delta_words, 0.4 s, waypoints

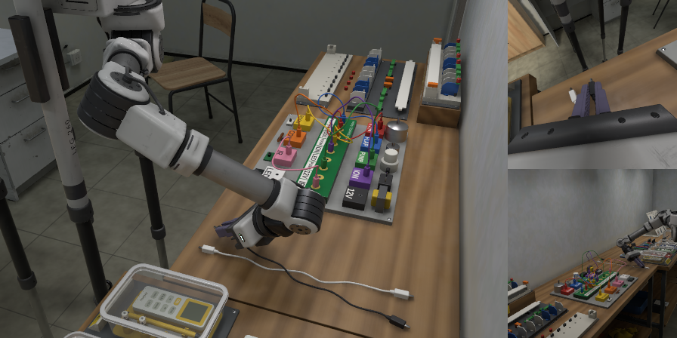R -62 645 751, -66 58 48, 58 0 81, 11. Base. Camera 677, 0 55 83, 100 0 0

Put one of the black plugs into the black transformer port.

R right 25 up 61 near 7 tipnear 4 cw 11 tipright 5 close 11 B500500500
